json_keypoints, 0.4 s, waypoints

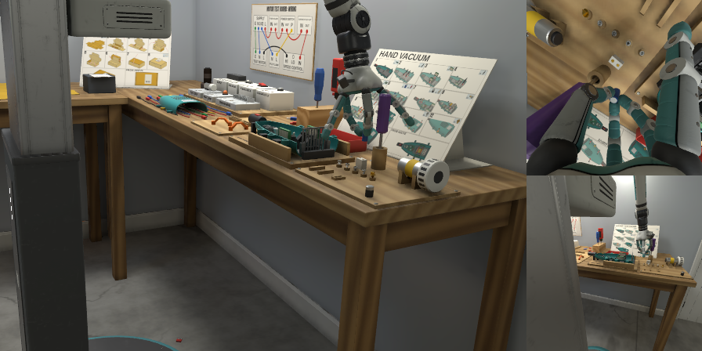R 603 -222 942, 9 -23 -97, 39 90 -18, 10, tips 0 -12 146, 102 -33 138, 8 11 146, -8 11 147, -100 -32 139. Base. Camera -221 -1229 1179, 46 84 -27, 88 -47 4
{"arm": {"points": [592.5, -194.7, 1058.0, 597.0, -235.8, 944.3, 608.8, -208.4, 939.0], "thumb": [0.0, -12.1, 146.2], "index": [102.1, -33.1, 138.4], "middle": [8.0, 10.9, 146.4], "ring": [-8.0, 11.3, 146.8], "little": [-100.0, -32.5, 139.4]}, "base": [0.0, 0.0, 0.000]}

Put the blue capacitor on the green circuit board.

{"arm": {"points": [567.0, -109.3, 1099.1, 574.0, -142.3, 983.5, 582.0, -124.2, 980.5], "thumb": [0.0, -4.1, 142.3], "index": [94.7, -30.3, 142.8], "middle": [2.9, 4.9, 142.4], "ring": [-3.0, 3.3, 141.8], "little": [-93.1, -30.5, 143.4]}}
